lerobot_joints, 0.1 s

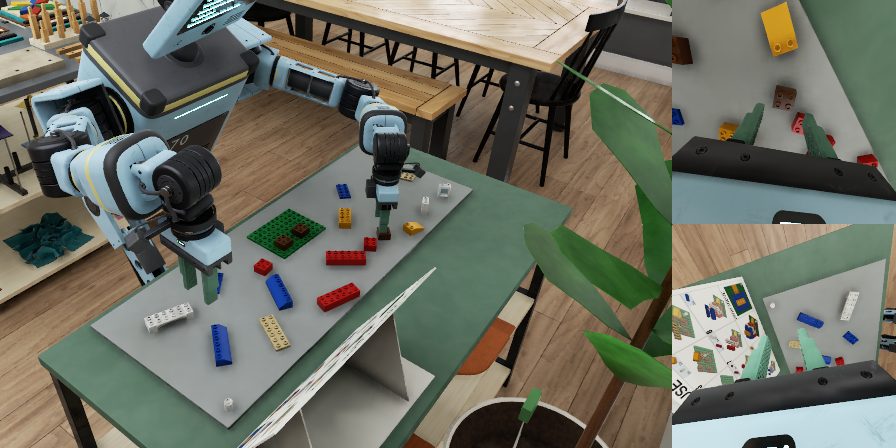R joints 141 40 -96 48 97 -107 -78, 620 -435 289, -2 0 -100, -100 7 2, 39. L joints 106 27 -75 78 76 -96 89, 597 171 64, -1 0 -100, 65 -76 -1, 54. Torso joints 364. Base. Camera 1175 -880 938, -45 66 -60, 81 59 4
{"right_j1.pos": 141.0, "right_j2.pos": 40.4, "right_j3.pos": -96.3, "right_j4.pos": 48.0, "right_j5.pos": 97.1, "right_j6.pos": -107.1, "right_j7.pos": -78.4, "right_grip.pos": 35, "left_j1.pos": 106.1, "left_j2.pos": 27.4, "left_j3.pos": -74.6, "left_j4.pos": 77.9, "left_j5.pos": 76.3, "left_j6.pos": -96.4, "left_j7.pos": 88.6, "left_grip.pos": 49, "t1.pos": 364.0, "forward.pos": 0.0, "left.pos": 0.0, "turn_left.pos": 0.0}

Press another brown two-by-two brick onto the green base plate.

{"right_j1.pos": 141.0, "right_j2.pos": 40.4, "right_j3.pos": -96.3, "right_j4.pos": 48.0, "right_j5.pos": 97.1, "right_j6.pos": -107.1, "right_j7.pos": -78.3, "right_grip.pos": 35, "left_j1.pos": 105.8, "left_j2.pos": 27.5, "left_j3.pos": -74.6, "left_j4.pos": 76.7, "left_j5.pos": 75.5, "left_j6.pos": -95.8, "left_j7.pos": 88.6, "left_grip.pos": 49, "t1.pos": 364.0, "forward.pos": -0.1, "left.pos": -0.1, "turn_left.pos": 0.0}
